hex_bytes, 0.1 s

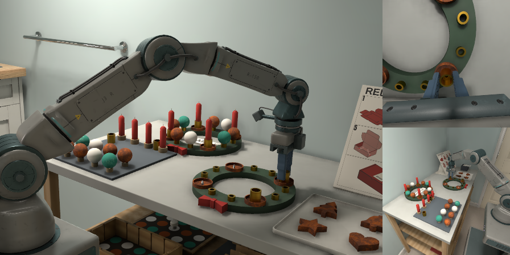R 261 445 1125, 1 100 0, 53 -1 84, 26. Base. Camera 491, 1 28 96, 100 -3 0

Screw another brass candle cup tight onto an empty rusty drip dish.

800800800800800800CA0800800800
